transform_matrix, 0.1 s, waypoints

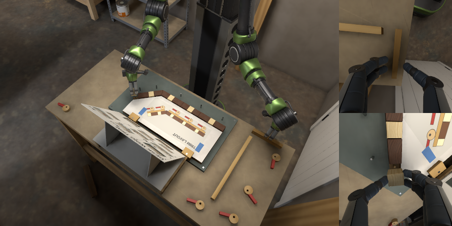R 508 -40 100, 15 9 -98, 51 85 16, 28, tips 0 -22 144, 12 23 146, -12 23 146. L 185 623 85, 0 0 -100, -99 -16 0, 32, tips 0 25 145, 12 -24 147, -12 -24 147. Base. Camera 898 657 1094, -36 -39 -85, -72 69 -1
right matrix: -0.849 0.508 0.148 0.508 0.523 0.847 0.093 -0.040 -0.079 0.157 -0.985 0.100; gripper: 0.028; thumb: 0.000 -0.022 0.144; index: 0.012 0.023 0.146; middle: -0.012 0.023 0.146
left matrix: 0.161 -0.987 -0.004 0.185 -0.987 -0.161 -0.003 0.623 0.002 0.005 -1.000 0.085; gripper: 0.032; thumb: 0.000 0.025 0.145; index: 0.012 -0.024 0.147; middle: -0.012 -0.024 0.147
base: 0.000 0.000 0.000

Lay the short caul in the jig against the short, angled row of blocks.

right matrix: -0.854 0.497 0.153 0.508 0.512 0.854 0.091 -0.038 -0.085 0.156 -0.984 0.101; gripper: 0.014; thumb: 0.000 0.004 0.134; index: 0.012 -0.001 0.137; middle: -0.012 -0.001 0.137
left matrix: 0.162 -0.987 -0.003 0.184 -0.987 -0.162 -0.006 0.625 0.005 0.004 -1.000 0.084; index: 0.012 -0.025 0.147; middle: -0.012 -0.025 0.147
base: 0.000 0.001 0.000
